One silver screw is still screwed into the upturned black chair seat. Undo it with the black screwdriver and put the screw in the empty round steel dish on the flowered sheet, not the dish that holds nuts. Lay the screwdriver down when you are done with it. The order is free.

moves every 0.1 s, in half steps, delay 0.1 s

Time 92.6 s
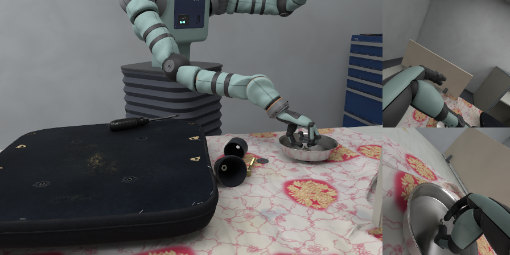C517 R576580464517597486577478440005t514526590i515550591m505537555e489530522 L606467539430530434431497572080t513510603i518411604m503411605e606481652

Ri499504500m500500505
Rt500498500i500504500m500500505
R498484502t499493500i499508500m500500504
R498468502t499490500i499510500
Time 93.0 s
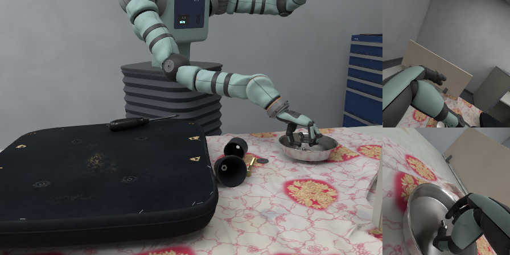C517 R576579464518597486577477440011t514523590i515556591m505537560e488530522 L606466539431530434431497572080t513510603i518411604m503411605e606481652

R498444502t499491501
R496422504
R487408509t500498500
R479402514
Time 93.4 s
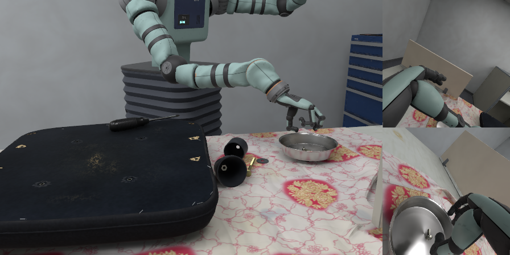C517 R576566464518597486576477440025t513513591i513565591m505536562e487531522 L606466539430530434431497572080t513510603i518411604m503411605e606481652

R472402521
R467408525
R472430521
R481454514e493498493
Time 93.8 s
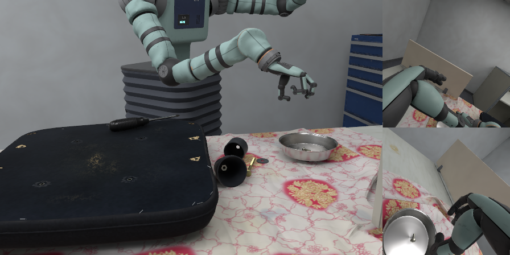C517 R570546469518597485576477440025t513513590i513565591m505536562e484533524 L606466539430530434431497572080t513510603i518411604m503411605e606481652

R489476507e493494487
hold
hold
hold
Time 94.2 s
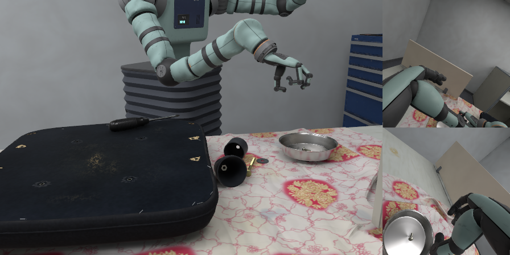C517 R568542470517597486577477440025t513513590i513565591m505536562e483533523 L606466539430530434431497572080t513510603i518411604m503411605e606481652

hold
hold
R498496502
hold
